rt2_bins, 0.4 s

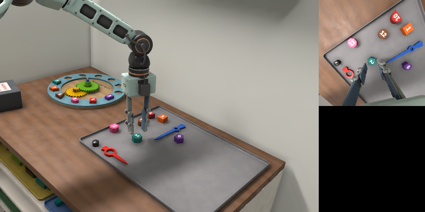R 604 -156 63, -3 -6 -100, 92 -40 0, 37. Base. Camera -129 -754 639, 72 51 -46, 61 -79 8

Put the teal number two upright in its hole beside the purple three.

0 130 130 127 60 158 123 186 128 128 128
